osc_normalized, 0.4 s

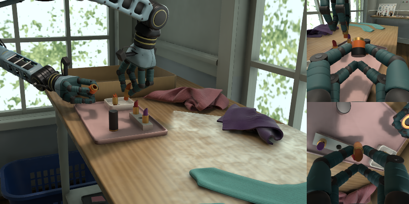R 499 -393 863, -7 28 -96, -14 95 28, 10, tips 19 -12 129, 19 14 130, -19 5 127, -19 -5 127. L 422 -290 837, 19 -98 -7, -98 -19 0, 18, tips 18 18 130, 19 -16 130, -19 -5 130, -19 5 130. Camera -101 -1163 1126, 63 72 -29, 75 -66 2

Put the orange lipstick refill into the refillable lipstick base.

[-0.132, 0.141, 0.105, 0.392, 0.101, 0.000, 1.00, 0.000, 0.000, 0.000, 0.000, 0.000, 0.000, 0.000, 0.000, 0.000, 0.000, 0.000, 0.000, 0.000, 0.000, 0.000, 0.000, 0.000, 0.000, 0.94, 0.000, 0.000, 0.000, 0.000, 0.000, 0.000, 0.000, 0.000, 0.000, 0.000, 0.000, 0.000]
